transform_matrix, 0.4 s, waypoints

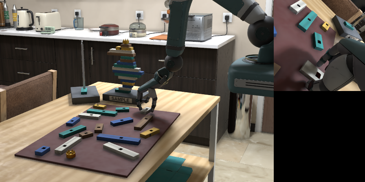R 512 31 27, 0 4 -100, 100 -2 0, 23, tips 15 20 124, 15 74 126, 6 43 74. Base. Camera -113 1376 526, 43 -86 -27, -90 -44 -1
matrix: 0.021 1.000 -0.002 0.512 0.999 -0.021 0.039 0.031 0.039 -0.002 -0.999 0.027; gripper: 0.023; thumb: 0.015 0.020 0.124; index: 0.015 0.074 0.126; middle: 0.006 0.043 0.074
base: 0.000 0.000 0.000

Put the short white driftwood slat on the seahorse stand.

matrix: 0.019 1.000 0.000 0.512 0.999 -0.019 0.040 0.031 0.040 -0.001 -0.999 0.025; gripper: 0.019; thumb: 0.015 0.025 0.124; index: 0.015 0.069 0.126; middle: 0.007 0.043 0.074
base: 0.000 0.000 0.001
